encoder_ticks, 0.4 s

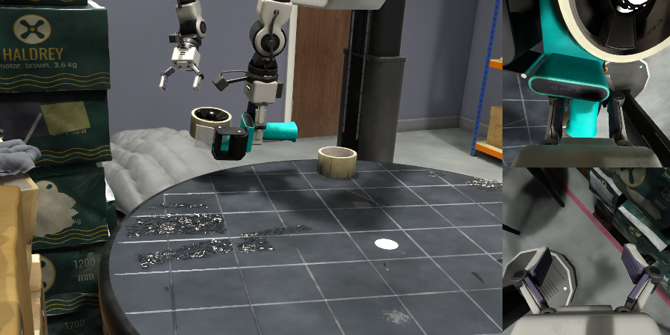R joints 101 -3 115 -44 50 -7, 479 -117 813, 35 54 -77, 78 -63 -8, 96. L joints 112 36 108 -46 -4 10, 439 393 811, 4 -17 -98, -5 -98 17, 38. Torso joints 737. Camera 895 1526 1149, -35 -88 -32, -93 36 3
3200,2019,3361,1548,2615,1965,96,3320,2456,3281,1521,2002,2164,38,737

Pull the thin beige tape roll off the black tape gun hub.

3160,2083,3376,1411,2698,1864,96,3271,2288,3379,1574,2183,2117,28,737
